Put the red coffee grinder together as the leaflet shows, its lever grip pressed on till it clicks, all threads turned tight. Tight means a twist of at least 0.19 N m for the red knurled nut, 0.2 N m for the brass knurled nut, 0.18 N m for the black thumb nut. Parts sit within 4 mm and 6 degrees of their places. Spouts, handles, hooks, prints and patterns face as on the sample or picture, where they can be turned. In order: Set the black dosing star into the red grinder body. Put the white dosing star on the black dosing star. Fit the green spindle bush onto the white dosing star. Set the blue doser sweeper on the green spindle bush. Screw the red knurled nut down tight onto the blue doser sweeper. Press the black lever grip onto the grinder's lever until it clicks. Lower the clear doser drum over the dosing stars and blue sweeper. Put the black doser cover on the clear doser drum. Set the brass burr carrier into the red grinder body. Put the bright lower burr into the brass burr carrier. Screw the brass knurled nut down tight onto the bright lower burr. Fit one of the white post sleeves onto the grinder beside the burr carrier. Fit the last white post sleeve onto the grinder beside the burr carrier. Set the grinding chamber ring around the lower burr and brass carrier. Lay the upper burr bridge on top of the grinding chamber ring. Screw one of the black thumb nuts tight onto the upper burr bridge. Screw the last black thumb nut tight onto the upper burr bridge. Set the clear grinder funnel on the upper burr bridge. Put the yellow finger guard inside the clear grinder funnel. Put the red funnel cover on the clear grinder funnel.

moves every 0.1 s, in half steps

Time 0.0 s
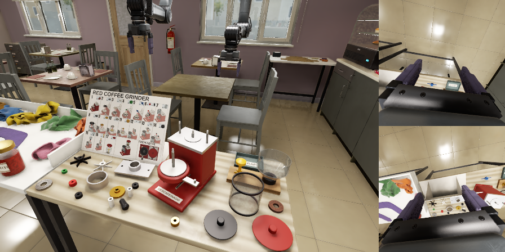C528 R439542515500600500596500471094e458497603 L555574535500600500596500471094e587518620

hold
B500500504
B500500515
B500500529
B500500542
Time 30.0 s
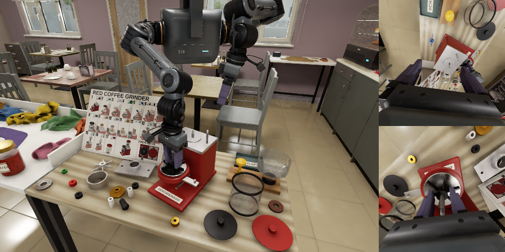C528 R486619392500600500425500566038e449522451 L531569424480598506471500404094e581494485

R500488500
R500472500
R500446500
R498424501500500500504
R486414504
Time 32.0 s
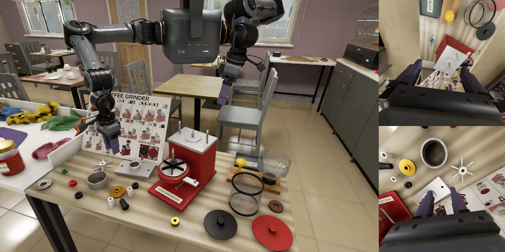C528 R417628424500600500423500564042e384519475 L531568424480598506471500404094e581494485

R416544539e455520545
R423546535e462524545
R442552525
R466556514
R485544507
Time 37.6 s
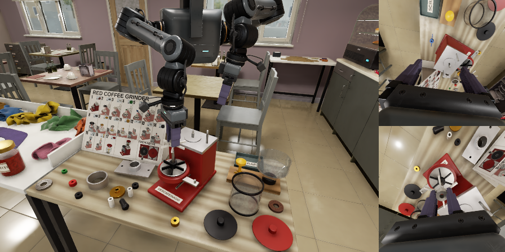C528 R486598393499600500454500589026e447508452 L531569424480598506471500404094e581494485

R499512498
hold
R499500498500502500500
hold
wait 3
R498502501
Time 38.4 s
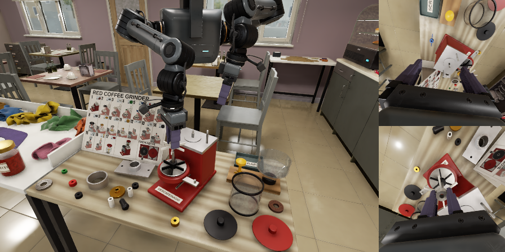C528 R486599392499600500455500589026e447510451 L531569424480598506471500404094e581494485

R496504500501500497500
R496506498
R497506499
R500508500
R500508500
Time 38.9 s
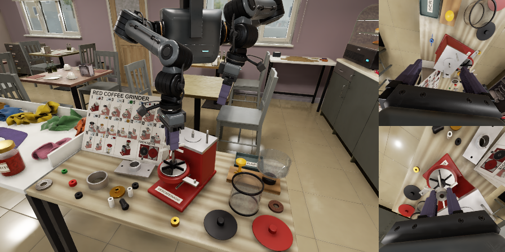C528 R485601392500600500455500589026e446511451 L531569424480598506471500404094e581494485

R500508500
R500508500
R500510500
R500508500
hold
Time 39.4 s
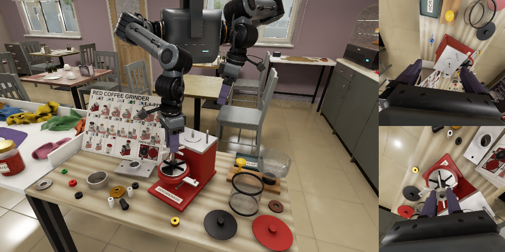C528 R485603392500600500455500589026e446512451 L531569424480598506471500404094e581494485

hold
hold
R500512500
R500526500
R501540502
R500546500
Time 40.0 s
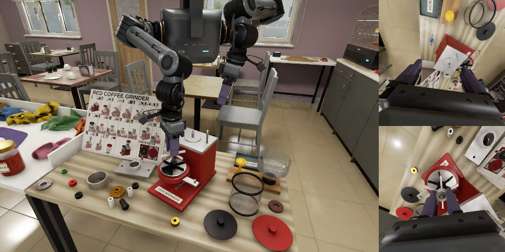C528 R486608392500600500455500589025e447515451 L531569424480598506471500404094e581494485

R500538500
R500528500500500500513
hold
R500504500
hold
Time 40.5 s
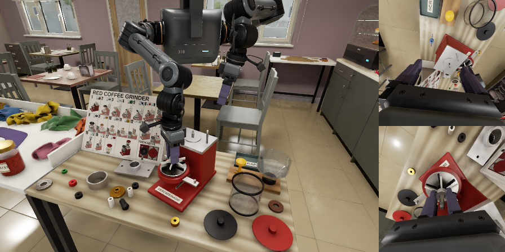C528 R486615392500600500455500589029e448519451 L531569424480598506471500404094e581494485

hold
hold
hold
hold
R500500500500500500483
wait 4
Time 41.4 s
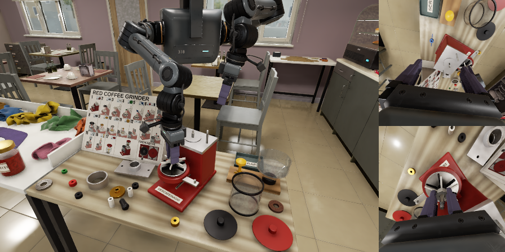C528 R486615392500600500455500589025e448519451 L531569424480598506471500404094e581494485

hold
hold
R500500500500500500495
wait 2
R500500500500494500500
R500500500500490500500
R500500500500488500500
R500500500500488500513
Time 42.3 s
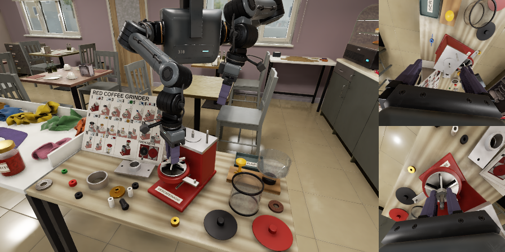C528 R485615392500600500448500585025e448519451 L531569424480598506471500404094e581494485

R500500500500492500500
hold
hold
hold
hold
R500488500
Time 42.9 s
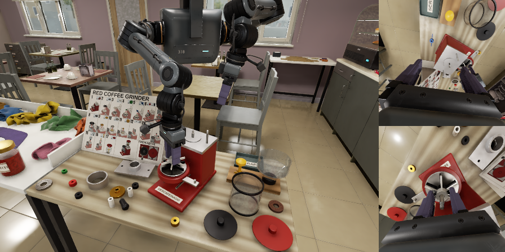C528 R485615392500600500446500584038e448519451 L531569424480598506471500404094e581494485

R500474500
R500450500
R496432500500500500497
R474432504
R450448510e447456505
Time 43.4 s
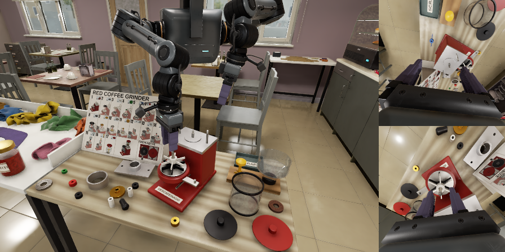C528 R482599393500600499446500584038e443510451 L531568424480598506471500404094e581494485

R427482515500502500500
R413516519
R405532522502502499500
R404534520
R406534519500502500500
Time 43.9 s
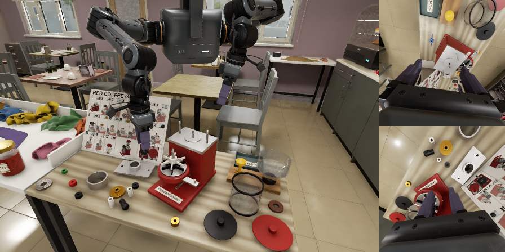C528 R457604398500600500447500585035e420508455 L531568424480598506471500404094e581494485

R407532521
R407532521e433508525
R406532519500502500500e439508527
R407530518
R407532521500502500500e444522531
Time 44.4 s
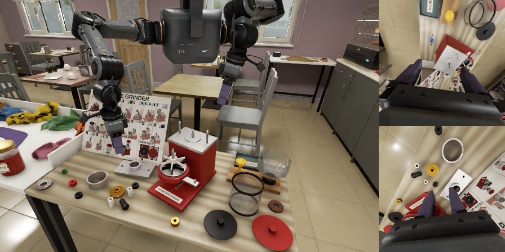C528 R431613404500600500449500586035e401511462 L531569424480598506471500404094e581494485

R407532521e443524534
R407532521500502500500e452522533
R405532518
R406532519
R407530521500502500500e459524533
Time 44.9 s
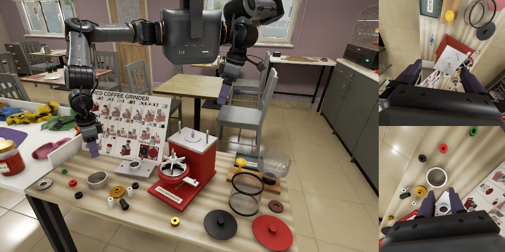C528 R407621409500600500450500586035e387517472 L531568424480598506471500404094e581494485

R407532521e464526532
R406532519500502500500
R407532518
R407530518500502500500
R406532519
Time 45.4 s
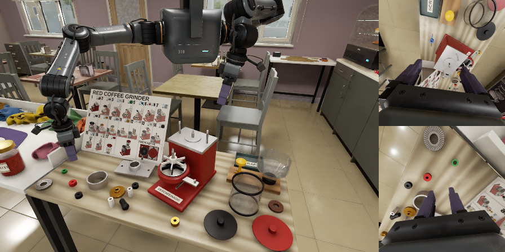C528 R379631416501600500452500587035e380523479 L531569424480598506471500404094e581494485

R408534520
R417538519498502501500
R444546512
R468550506
R488542503500500500500
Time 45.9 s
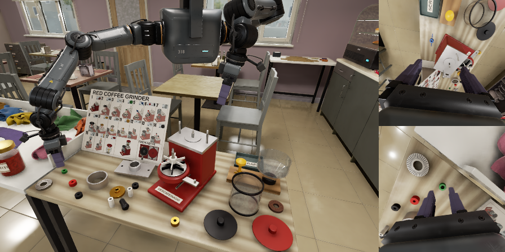C528 R362643420500600500452500588035e380530479 L531569424480598506471500404094e581494485

R496526500
R499512498
hold
hold
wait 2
R503508501
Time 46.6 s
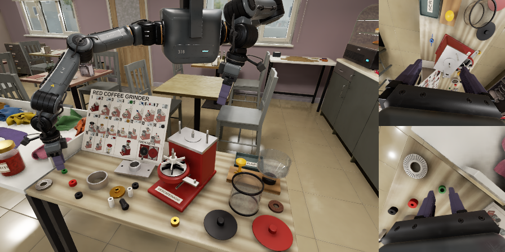C528 R362646420500600500452500588035e382532478 L531569424480598506471500404094e581494485

R504518502501502502500
R504530502
R503538501
R501532502
R500520500
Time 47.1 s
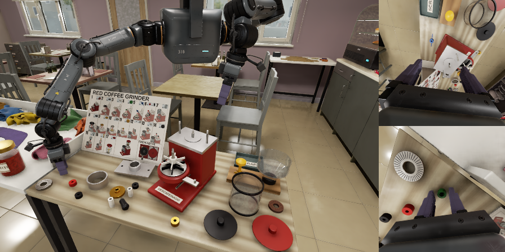C528 R363653420500600500453499588035e385538476 L531569424480598506471500404094e581494485

R500510500
R500502500
hold
R500500500500500500480
hold
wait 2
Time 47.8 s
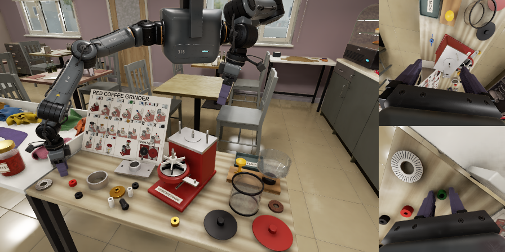C528 R363655420500600500453500588035e385539476 L531569424480598506471500404094e581494485

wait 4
R500500500500500500494
hold
hold
R500488500
R502472499
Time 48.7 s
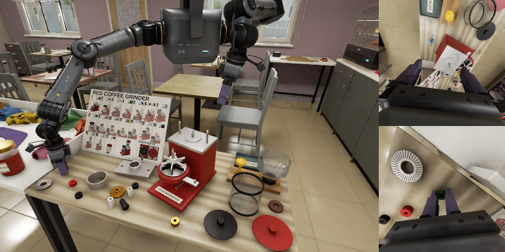C528 R363654420500600500453500588020e385538476 L531569424480598506471500404094e581494485

R511450495
R529436494
R556440488
R581452482
R594460481
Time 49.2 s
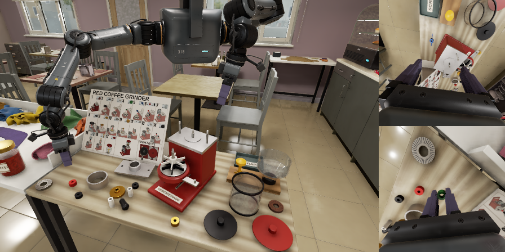C528 R374639417499600500453500588020e380528479 L531569424480598506471500404094e581494485

R596460480
R593460479
R595462478
R595462478
R594462481e530482469
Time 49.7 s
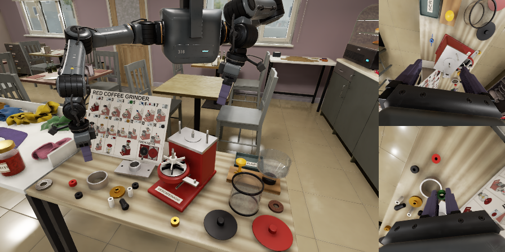C528 R398629412499600500453500588020e385524474 L531569424480598506471500404094e581494485

R594460481e535480469
R593460479e538486467
R593462479e544488468
R593462479e550484466
R595460478
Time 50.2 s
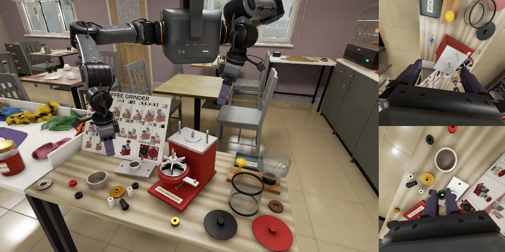C528 R425618406500600500453500588020e396519465 L531568424480598506471500404094e581494485

R595462478
R594462481e562476468
R594460481e571466470
R593460479
R593462479e577478475
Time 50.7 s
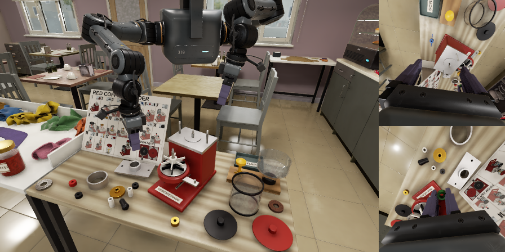C528 R451607400500600500453500588020e414513456 L531569424480598506471500404094e581495485

R593460479e588470478
R593462479
R594462481
R588468482e597482493
R570494484e583492497
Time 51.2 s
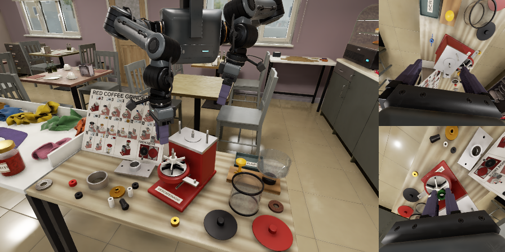C528 R479596393500600501453499588020e439507452 L531569424480598506471500404094e581494485

R549520488
R524530497
R507524500
R499512498
hold
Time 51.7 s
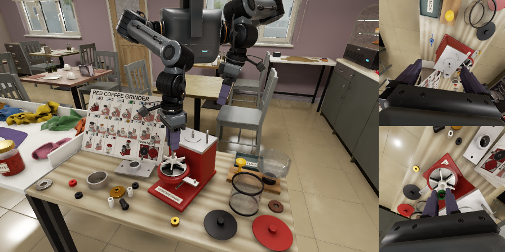C528 R486601392500600500453500588020e447510451 L531569424480598506471500404094e581494485

R500500500
hold
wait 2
R498502501
R498506504
R498508504
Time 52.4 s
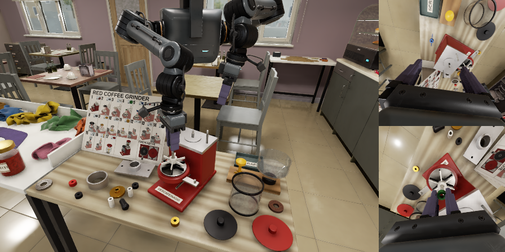C528 R486602392500600500453500588020e447510451 L531569424480598506471500404094e581494485

R498510501
R500510500
R500508500
R500508500
R500508500
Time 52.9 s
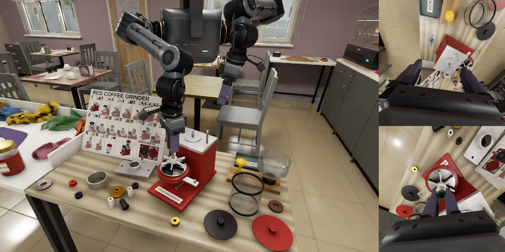C528 R486604392500600500453499588020e447512451 L531569424480598506471500404094e581494485

R502506499
R502504499
R500502500
hold
hold
R500506500
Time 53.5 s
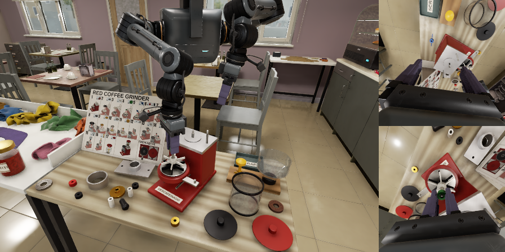C528 R486605392500600500453500588020e447513451 L531569424480598506471500404094e581494485

R500514500
R500526500
R500530500
R500524500
R500516500500500500512
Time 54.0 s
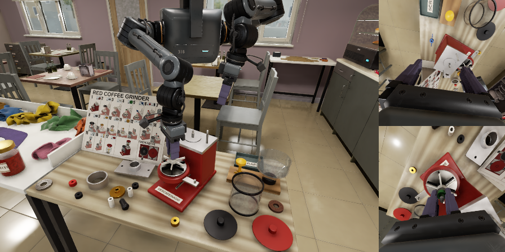C528 R486611392500600500453499588020e448516451 L531569424480598506471500404094e581494485

R500508500
hold
hold
hold
hold
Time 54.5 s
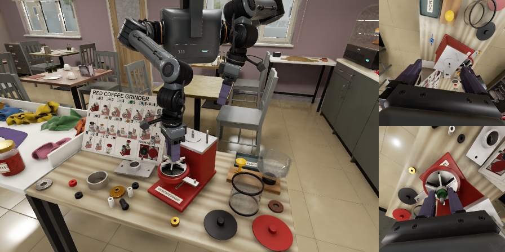C528 R486612392500600501453499588032e448517451 L531569424480598506471500404094e581494485

R500490500 L512498504499500498500
R500474500500500500510 L527498509500500496500
R502452499 L547496515497500492500e531472519
R503436505 L568494521498500489500e544456532
R517434527500506500500 L586492528497500488500e549446540
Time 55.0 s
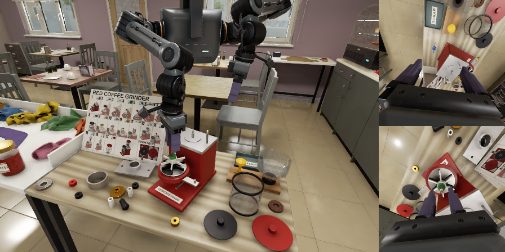C528 R487600393500600500454500589034e446511451 L543567428486599504471500404094e588489489

R532446551500512500500 L596492532496500486500e550448546
R545470568500514500500e485460507 L598492535496500486500e553464542
R553492580501516502500e493470504 L594492533496500486500e551476539
R555500584503514501500e499486503 L581492527497500488500
R555502584502514499500e505484504 L564496523499500491500
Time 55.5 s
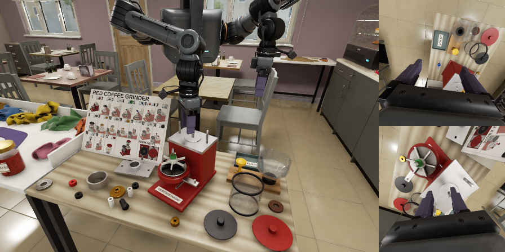C528 R500595414500600500466499594042e442503452 L568565436498600500471500404094e602479500

R552500583500514500500e512482504 L543496516
R552502583500514500500 L526498507501500497500
R554506582502514499500 L511498503
R551516581502514499500
R547534574500514500500
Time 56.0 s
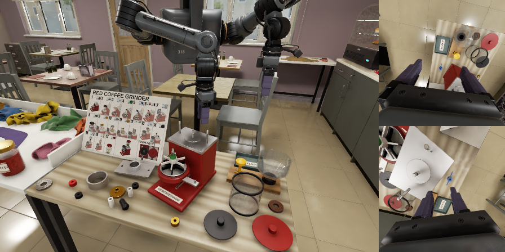C528 R515597436500600500480500598042e447502453 L573565438500600500471500404094e605478503

R543554565500514500500
R532574546500514500500
R518588529500514500500e532554499
R510596515500514500500e522558498
R503596505500514500500e516562499 Le502500499
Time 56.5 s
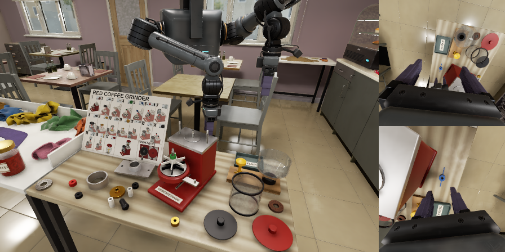C528 R522620446499600500493500600042e456516452 L573565438500600500471500404094e605479503

R500596500500514500500e511572503
R500594500500514500500e509570506
R498580501500510500500e507556507
R500562500499506498500e509540506
R499542498499504498500
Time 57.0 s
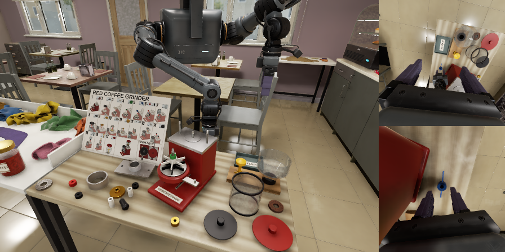C528 R521642446500600500503500600042e460533453 L573565438500600500471500404094e605479503

R500524500
R500512500
hold
hold
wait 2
R499508498
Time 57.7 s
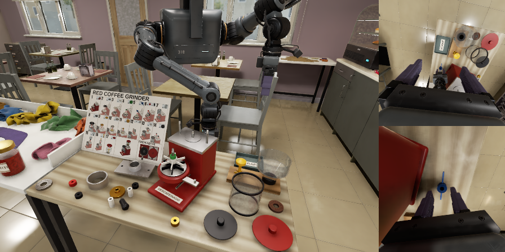C528 R521644446500600500504500600042e460535454 L573565438500600500471500404094e605479503

R499518498
R498530501
R499536503
R501530502
R502518499
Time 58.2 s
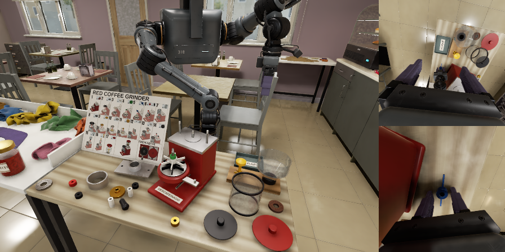C528 R521652446500600500504500600042e461540455 L573565438500600500471500404094e605479503

R500508500
hold
R500500500500500500479
hold
hold
hold
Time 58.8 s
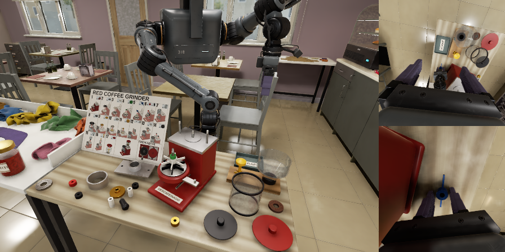C528 R521653446500600500504500600031e462541455 L573565438500600500471500404094e605479503

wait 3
R500500500500500500495
hold
hold
R500488500
R500472500
R499450498500502500500
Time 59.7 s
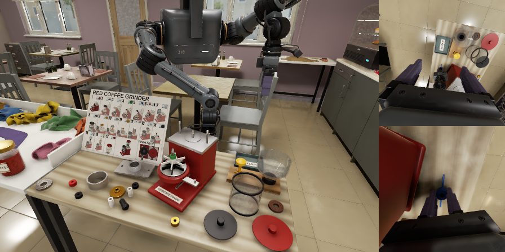C528 R521650446500600500504500600026e461539455 L573565438500600500471500404094e605479503

R500428500500504500500e485452488
R499410498501506502500e485440488
R502402499501508502500e485438491
R501400502500508500500
R500398500500508500500
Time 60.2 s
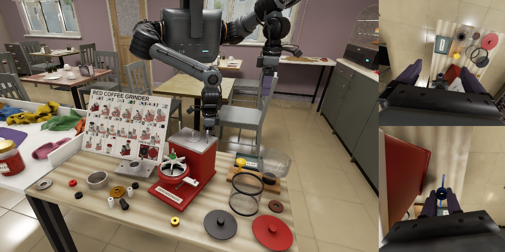C528 R521625446500600499510501600026e456524452 L573565438500600500471500404094e605478503

R499398498503506501500e487422499
R497400495503506501500e493412504
R489402483500508500500e486414509
R480410468500508500500e476424510
R466428446501508502500
